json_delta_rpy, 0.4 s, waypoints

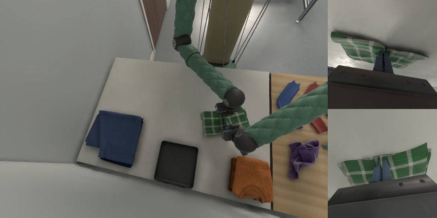R 706 25 14, 0 0 -100, -31 95 0, 4. L 794 53 30, -45 -14 -88, 31 -95 0, 3. Base. Camera 1038 -136 881, -32 -19 -93, -21 97 -13

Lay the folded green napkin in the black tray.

{"right": {"position": {"x": -0.6, "y": -1.1, "z": 2.5}, "rotation": {"roll": 0.2, "pitch": -0.4, "yaw": 0.0}, "grip": 0.00}, "left": {"position": {"x": 0.3, "y": 0.2, "z": 2.1}, "rotation": {"roll": 0.0, "pitch": 0.0, "yaw": -0.1}, "grip": 0.04}}
